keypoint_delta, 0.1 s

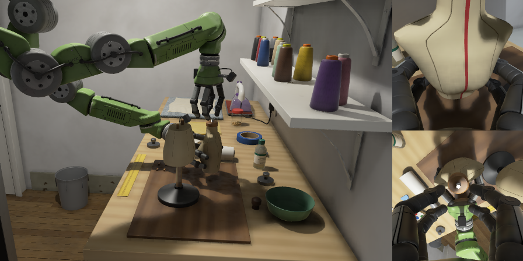R 46 276 962, 1 100 -2, -57 -1 -82, 35, tips 18 -26 146, 18 26 147, -18 26 146, -18 -26 146. L 63 415 949, 84 28 -46, -48 -1 -88, 86, tips 18 53 147, 18 -49 146, -18 -45 146, -18 46 147. Base. Camera 1410, 1 33 94, 100 -4 0

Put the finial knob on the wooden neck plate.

R497500491472500509526499490t500500500i500500500m500500500r500500500 L500500500507500513493499487t500461496i501554485m501552482r501449482
